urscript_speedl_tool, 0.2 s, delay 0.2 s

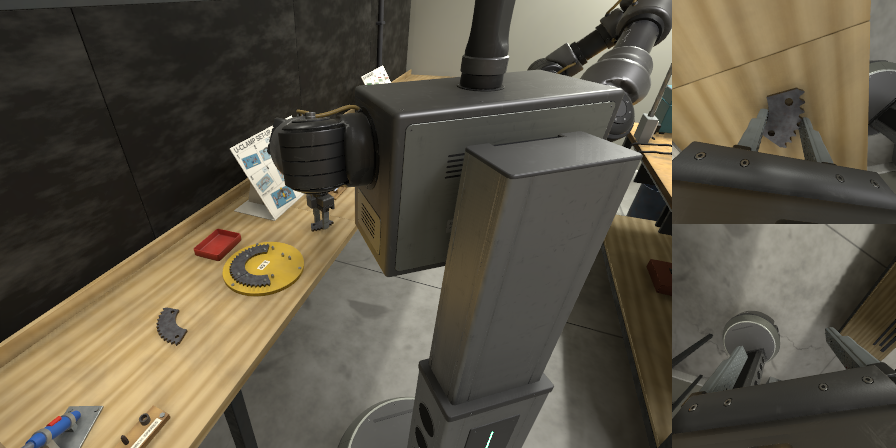R 533 484 989, 0 100 0, 97 0 25, 110. L -73 696 1094, 0 100 0, 57 0 -82, 45. Base. Camera 712, -2 54 84, 100 3 0

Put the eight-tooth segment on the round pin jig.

speedl(in_tool([0.000, 0.000, 0.000, 0.00, 0.00, 0.00]), a=5) # right
rq_move(0) # right
speedl(in_tool([-0.005, 0.002, -0.075, -0.01, -0.01, -0.06]), a=5) # left
rq_move(174) # left
set_base([0.000, 0.000, 0.00])
